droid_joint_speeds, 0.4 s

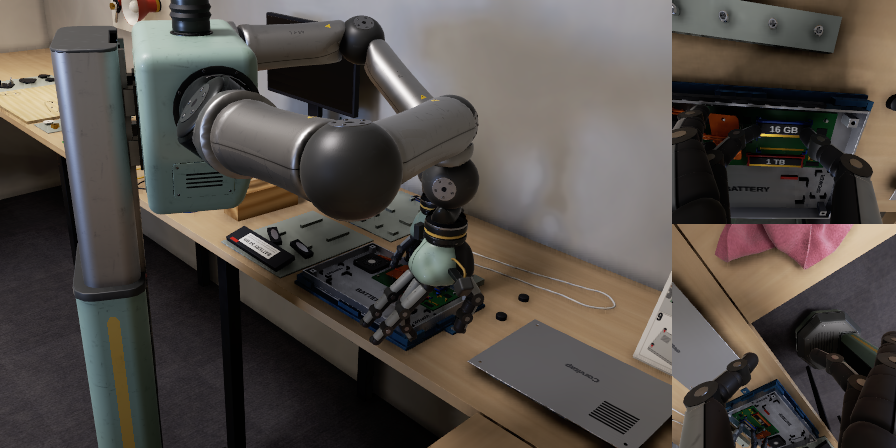R joints 139 78 -138 135 -85 6 -37, 354 -381 960, 0 -1 -100, -100 0 0, 59, tips 0 -39 145, 23 102 129, 0 38 146, -23 103 129. L joints 97 4 -120 88 -59 6 -70, 517 -10 825, 3 -2 -100, 44 -90 3, 44, tips 0 28 145, 23 -87 140, 0 -34 147, -23 -87 140. Torso joints 728. Base. Camera -43 -1178 1532, 26 87 -42, 96 -28 2

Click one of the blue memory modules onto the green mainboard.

[0.00, 0.00, 0.00, 0.00, 0.00, 0.00, 0.00, 0.52, 0.000, 0.000, 0.000, 0.000, 0.000, 0.000, 0.000, 0.000, 0.000, 0.000, 0.000, 0.000, -0.01, -0.01, -0.01, -0.01, 0.01, -0.01, 0.00, 0.77, 0.000, 0.000, 0.000, 0.000, 0.000, 0.000, 0.000, 0.000, 0.000, 0.000, 0.000, 0.000, 0.000, 0.000, 0.000, 0.000]
